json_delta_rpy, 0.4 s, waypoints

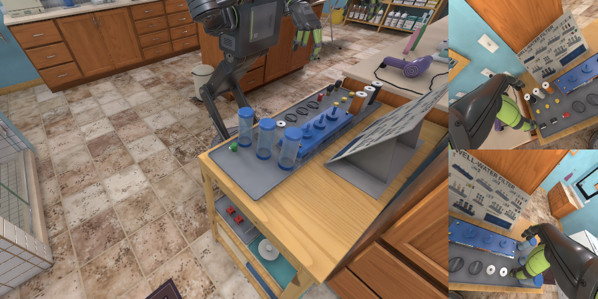R 444 -155 1109, 1 -1 -100, 97 -25 1, 79, tips 15 1 125, 23 95 126, 6 95 125, -10 40 66, -21 39 59. L 429 179 1162, 0 0 -100, -100 0 0, 82, tips 15 1 124, 24 -96 126, 6 -96 125, -10 -40 66, -21 -39 60. Base. Camera 861 -816 1379, -57 42 -70, 62 78 -3

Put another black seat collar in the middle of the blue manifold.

{"right": {"position": {"x": -8.2, "y": 20.0, "z": -95.6}, "rotation": {"roll": 0.0, "pitch": -0.7, "yaw": -10.7}, "grip": 0.86, "thumb": {"thumb_x": 0.0, "thumb_y": -3.3, "thumb_z": 0.1}, "index": {"index_x": 0.0, "index_y": 0.5, "index_z": 0.0}, "middle": {"middle_x": 0.7, "middle_y": 0.7, "middle_z": 0.0}, "ring": {"ring_x": 0.0, "ring_y": 0.1, "ring_z": -0.2}, "little": {"little_x": 0.1, "little_y": 0.0, "little_z": 1.1}}, "left": {"position": {"x": -2.9, "y": 2.8, "z": -46.6}, "rotation": {"roll": 0.3, "pitch": -0.4, "yaw": 5.6}, "thumb": {"thumb_x": -0.1, "thumb_y": 0.5, "thumb_z": -0.1}, "index": {"index_x": 0.1, "index_y": 0.0, "index_z": 0.0}, "middle": {"middle_x": 0.0, "middle_y": -0.1, "middle_z": 0.0}, "ring": {"ring_x": 0.0, "ring_y": -1.0, "ring_z": 0.0}, "little": {"little_x": -0.5, "little_y": -0.1, "little_z": 0.1}}}
